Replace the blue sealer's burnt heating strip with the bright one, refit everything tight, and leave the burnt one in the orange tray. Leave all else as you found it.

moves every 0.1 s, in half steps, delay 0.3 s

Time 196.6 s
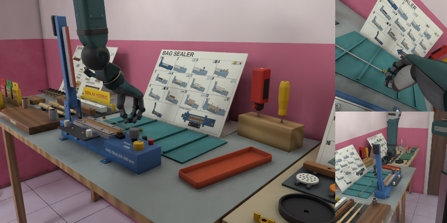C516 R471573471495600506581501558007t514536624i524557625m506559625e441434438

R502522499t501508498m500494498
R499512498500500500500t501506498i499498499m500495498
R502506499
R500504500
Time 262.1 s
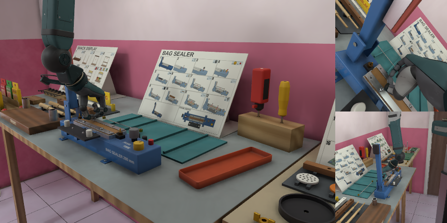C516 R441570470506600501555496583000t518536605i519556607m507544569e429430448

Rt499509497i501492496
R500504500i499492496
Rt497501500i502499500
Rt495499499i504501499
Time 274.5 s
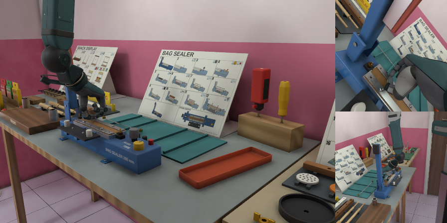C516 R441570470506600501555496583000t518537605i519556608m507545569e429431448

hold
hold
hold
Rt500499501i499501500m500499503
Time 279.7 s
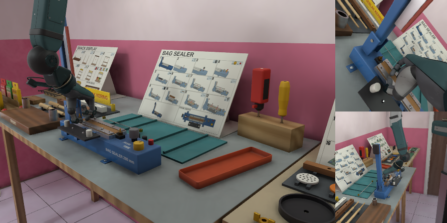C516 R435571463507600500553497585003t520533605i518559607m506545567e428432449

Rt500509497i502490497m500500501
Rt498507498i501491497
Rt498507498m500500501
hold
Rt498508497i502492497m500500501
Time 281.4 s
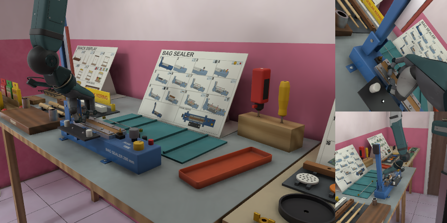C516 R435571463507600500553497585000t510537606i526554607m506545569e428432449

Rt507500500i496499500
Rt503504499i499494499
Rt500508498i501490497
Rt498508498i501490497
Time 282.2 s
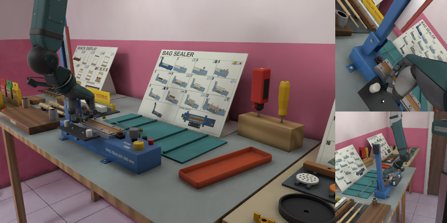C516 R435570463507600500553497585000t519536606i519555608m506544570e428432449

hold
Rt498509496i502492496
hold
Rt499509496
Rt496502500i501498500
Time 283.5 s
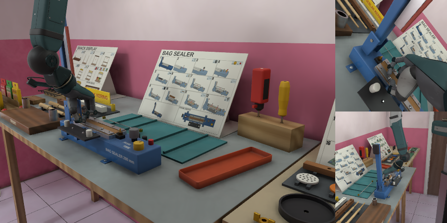C516 R435571463507600500553497585001t511535605i526557608m506545570e428432449

Rt501507498i500492497
Rt500509498i502490497
Rt498507498i501492497
hold
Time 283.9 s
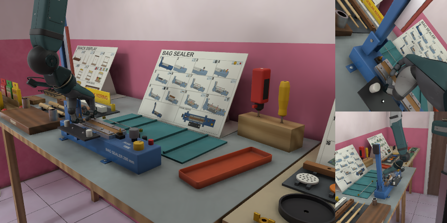C516 R435571463507600500553497585001t520534605i518557608m506544570e428432449

Rt498507497
Ri502492496
Rt498508496
Ri503492496
Rt498509496
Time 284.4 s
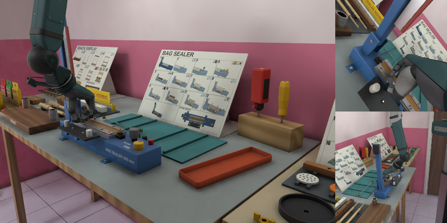C516 R435570463507600500553497585000t518536606i519555608m506544570e428432449

Ri501492496
Rt499509496
Rt496501500i502499500
Rt495499500i503502500
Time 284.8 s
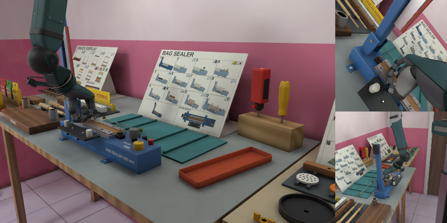C516 R435570463507600500553497585000t515537606i523554608m506545570e428432449

Ri503503500
Rt500497499i500505500
Rt505497499i495505500
Rt509497499i491504500
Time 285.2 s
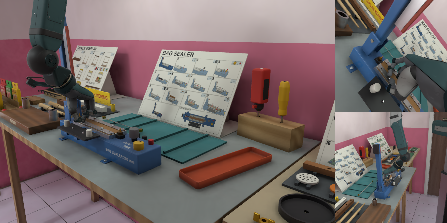C516 R435571463507600500553497585000t511538606i526553608m506545570e428432449

Rt509498500
Rt505501500i496498499
Rt502504499i500493498
Rt500508498i501490497
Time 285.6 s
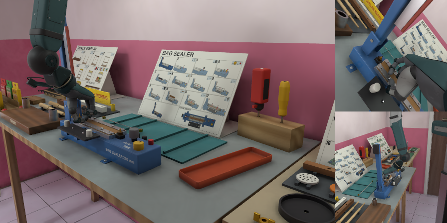C516 R435571463507600500553497585003t516534605i521560608m506545570e428432449

Rt499508498i502491497
hold
Rt498507497i501492497
Ri501492496
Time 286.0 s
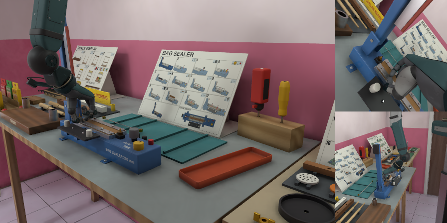C516 R435571463507600500553497585000t519536605i519555607m506545570e428432449

Rt498508496
Rt498508496
Rt498509496i502492496
hold
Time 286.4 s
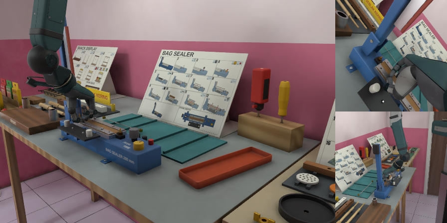C516 R435570464507600500553497585000t518536606i519555608m506545570e428431449

Rt499509496
Rt496502500i501499500
Rt495499499i502501500
Rt495498499i503503500
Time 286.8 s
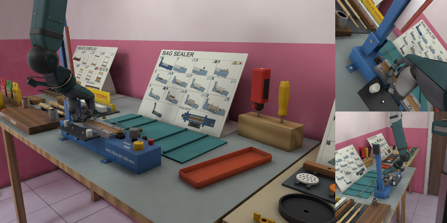C516 R435570463507600500553497585000t515537606i524554608m506545570e428431449

Rt498498499i502504500
Rt504497500i498505500
Rt508497500i493504500
Rt510497500i492503500
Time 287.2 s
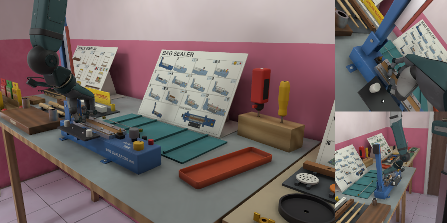C516 R435571463507600500553497585000t509536605i527555608m506545570e428432449

Rt507500500i494500500
Rt503503499i498495499
Rt501507498i501491497
Rt500509498i502490497
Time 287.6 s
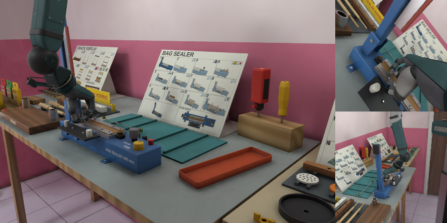C516 R435571463507600500553497585003t516534605i521559608m506545570e428432449

Rt498507498
hold
Ri501492496
Rt498508496
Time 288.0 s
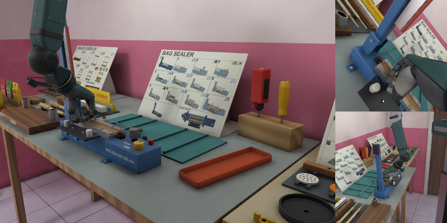C516 R435570463507600500553497585000t519536606i519555608m506545570e428432449

Ri501492496
Rt498509496
Ri501492496
Ri501492496
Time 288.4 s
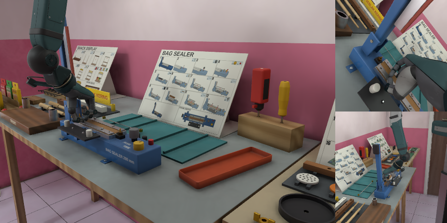C516 R435570464507600500553497585000t517536606i520555608m506545570e428431449

Rt499509496
Rt495501499i504499499
Rt494499499i504502499
hold
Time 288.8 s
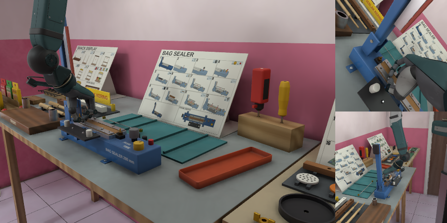C516 R435570463507600500553497585000t515537606i523554608m506545570e428431449

Rt501497500i500505501
Rt507497500i495504501
Rt510497500i491504500
Rt508499500i493501500
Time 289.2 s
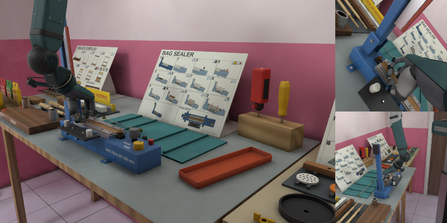C516 R435571463507600500553497585000t509537605i527555607m506545570e428432449

Rt504501499i496497499
Rt501505498i500492498
Rt500508498i501490497
Rt499507498
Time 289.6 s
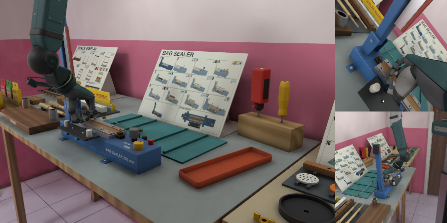C516 R435571463507600500553497585003t518534605i519559608m506545570e428432449

Ri501493497
Rt498507497
Ri502492496
Rt497508497
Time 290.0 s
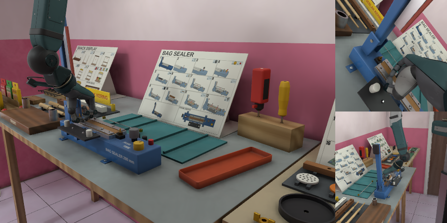C516 R435570463507600500553497585000t519536606i519555608m506544570e428432449

Ri503492496
Rt498509496
Ri501492496
Ri498492496
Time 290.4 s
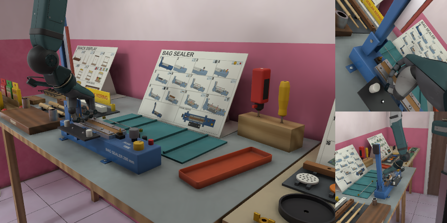C516 R435570463507600500553497585000t517536606i520555608m506545570e428431449

Rt496501500i501499500
Rt495499500i503502500
Rt495499500
Rt499498500i502504500
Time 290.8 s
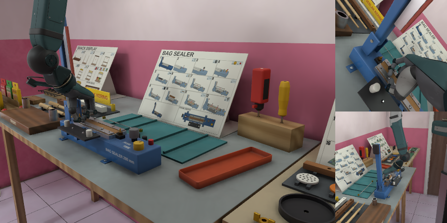C516 R435570463507600500553497585000t514537606i524554608m506545570e428432449

Rt504497500i496504500
Rt508497500i492504500
Rt510498499i492503500
Rt506500499i495499499
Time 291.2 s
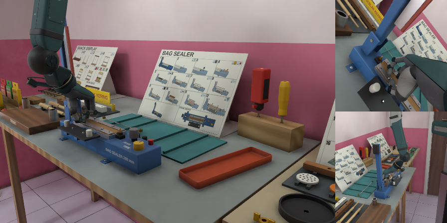C516 R435571463507600500553497585000t511536606i526557608m506545570e428432449

Rt503504498i499494498
Rt500508498i501490497
Rt499508498i502490497
hold
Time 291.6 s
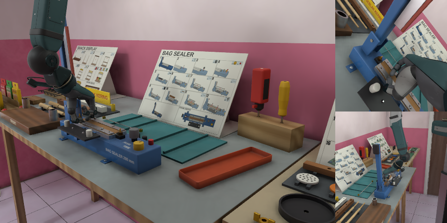C516 R435571463507600500553497585001t519535605i518558607m506544570e428432449

Rt498507497
hold
Rt498508496
Rt498508496
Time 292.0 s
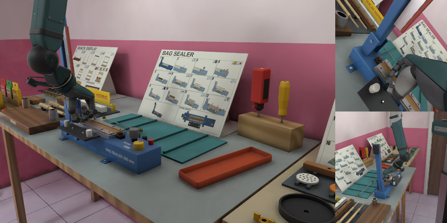C516 R435570464507600500553497585000t519536606i520555608m506545570e428431449

Rt498509496i502492496
Rt498509496
hold
Rt496502500i501498500
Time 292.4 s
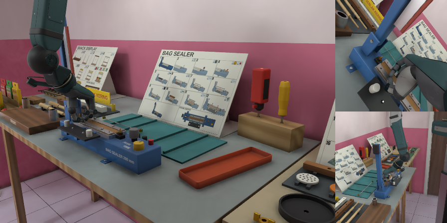C516 R435570464507600500553497585000t516536606i521555608m506545570e428431449

Rt496500500i502500500
Rt495499500i503503500
Rt497498499
Rt502497499i498505500
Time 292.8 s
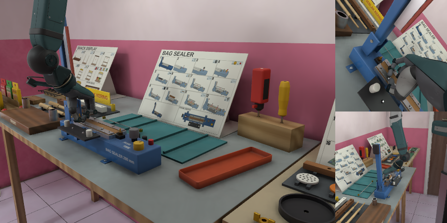C516 R435570463507600500553497585000t513537606i525553608m506545570e428431449

Rt508497500i494504500
Rt510497500i491503500
Rt508499500i494501500
Rt504502499i498496499
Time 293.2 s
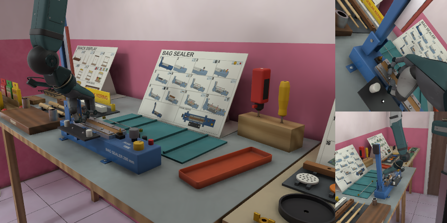C516 R435571463507600500553497585001t512535605i524558608m506545570e428432449

Rt501506498i501492498
Rt500509498i501490497
Rt498507498
Ri501493497
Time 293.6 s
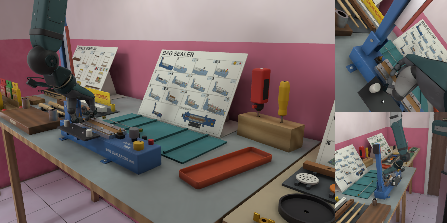C516 R435571463507600500553497585001t520535605i519557607m506545570e428432449

Rt498507497
Rt498508496i502492496
Rt498508496
Rt497509496i502492496
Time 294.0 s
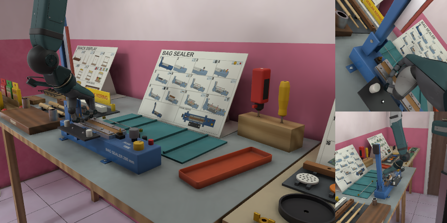C516 R435570464507600500553497585000t518536606i519555608m506545570e428431449

hold
Ri501491496
Rt499509496
Rt496501500i502499500
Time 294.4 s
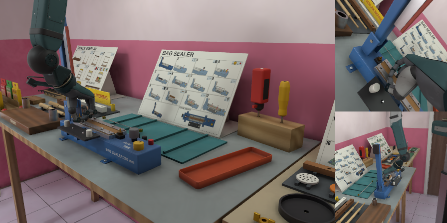C516 R435570463507600500553497585000t515537606i522555608m506545570e428431449

Rt495499500i502503500
Rt496498499i502504500
Rt500497499i500505500
Rt506497499i496504500
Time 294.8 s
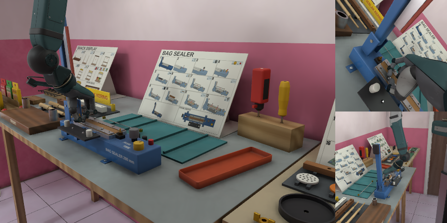C516 R435570463507600500553497585000t512537606i525553608m506545570e428431449

Rt510497500i492504500
Rt509498500
Rt506501500i496498499
Rt502505499i499493498
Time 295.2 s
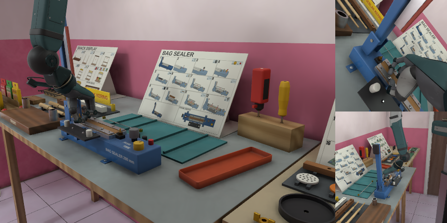C516 R435571463507600500553497585002t513535605i524558608m506545570e428432449

Rt500508498i501490497
Rt498508498i501491498
hold
Rt498507497i501493497
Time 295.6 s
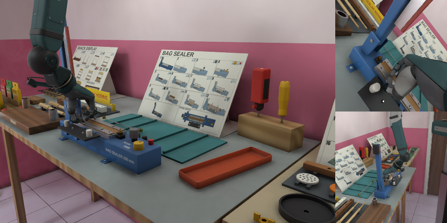C516 R435571463507600500553497585000t520536605i519556607m506544570e428432449

Ri502493496
Rt497508496i502492496
hold
Rt498509496i502492496
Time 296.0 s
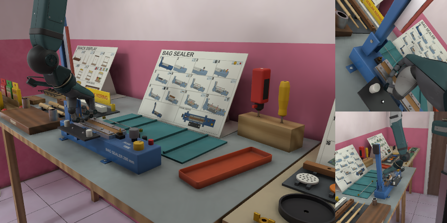C516 R435570464507600500553497585000t519536606i519555608m506544570e428431449

Rt498509496
Ri501492496
Rt496502500i501498500
Rt495499500i502501500
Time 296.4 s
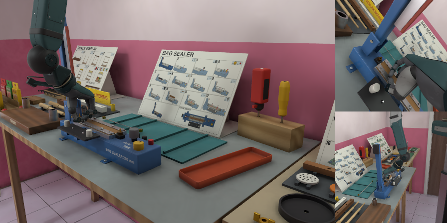C516 R435570463507600500553497585000t515537606i522554608m506545570e428431449

Rt495498500i502503500
Rt499498499i502504500
Rt504497499i498505500
Rt508497500i493504500
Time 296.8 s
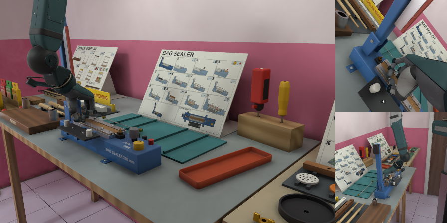C516 R435570463507600500553497585000t511537606i525553607m506545570e428432449

Rt510498500i492503500
Rt507500500i494500500
Rt503503499i498495499
Rt501507498i501491498
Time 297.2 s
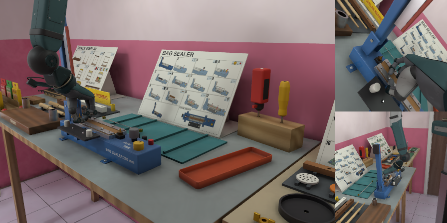C516 R435571463507600500553497585003t515534605i522559608m506545570e428432449

Rt500508498i502490497
Rt498507498
hold
Rt498507497i501493496
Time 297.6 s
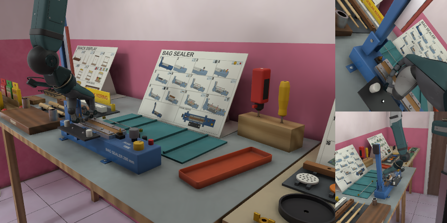C516 R435571463507600500553497585000t520536605i519555607m506545570e428432449

Rt498508497i501492496
Rt498508496
Ri501492496
Rt498509496
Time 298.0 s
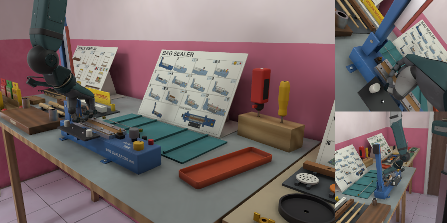C516 R435570463507600500553497585000t518536606i520555608m506545570e428431449

Ri501491496
hold
Rt495501499i503499499
Rt495499500i503503500
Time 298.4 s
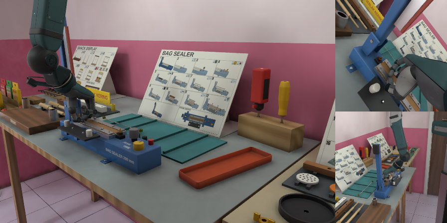C516 R435570463507600500553497585000t515537606i523554608m506545570e428431449

hold
Rt501497500i500505501
Rt506497499i495505500
Rt510497499i491504499
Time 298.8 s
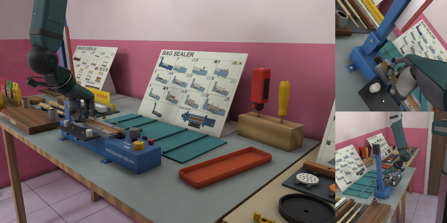C516 R435571463507600500553497585000t510537606i526553607m506545570e428432449

Ri493502500
Rt505501499i497497499
Rt501505499i500493498
Rt500509498i501490497
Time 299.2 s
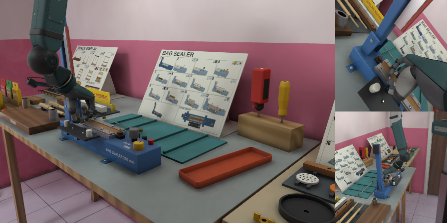C516 R435571463507600500553497585003t518534605i519559607m506545570e428432449

Rt498507498i501492497
hold
Rt498507497
Ri502492497
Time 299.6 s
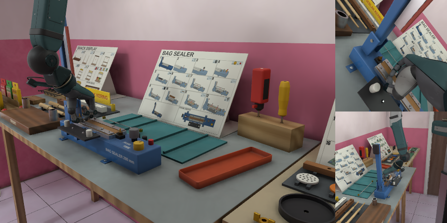C516 R435570463507600500553497585000t519536605i519555607m506544570e428432449

Rt498508497
hold
Rt498509496i501492496
Ri501492496
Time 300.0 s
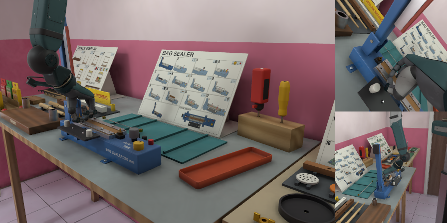C516 R435570464507600500553497585000t518536606i520555608m506545570e428431449

Rt499509496
Rt500507498i500493497
Rt498503498i501497498
Rt495499499i503502499
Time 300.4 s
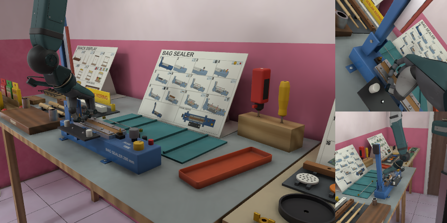C516 R435570463507600500553497585000t515537606i523554608m506545570e428431449

Ri503503500
Rt499498500i501504501
Rt504497500i497504500
Rt507497500i493504500
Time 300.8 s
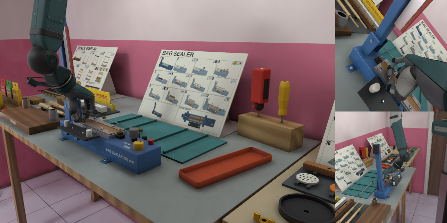C516 R435571463507600500553497585000t511537605i526553607m506545570e428432449

Rt507498500i493503500
Rt499500501i500501501m500500501
Rt501499501i498502500m500499504
Rt501499501i498502500m500499505
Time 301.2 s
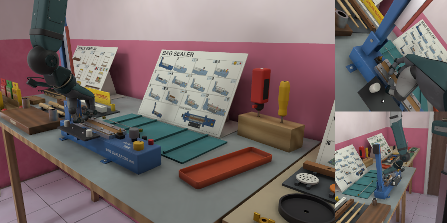C516 R435571463507600500553497585002t515534605i522559608m506545570e428432449

Rt503504501i497495500
Ri499495500
Ri500495500
Rt500498500i500495500
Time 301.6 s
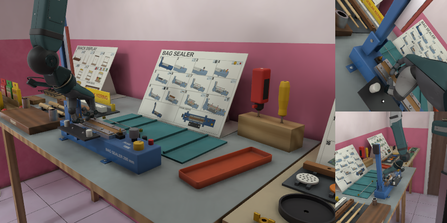C516 R435571463507600500553497585003t517534606i519560608m506543574e428432449

Rt500499499i500498499m500500499
Rt500502497i500497497m500500497
Rt501506496i501496496
Rt501505498i501497498m500500497
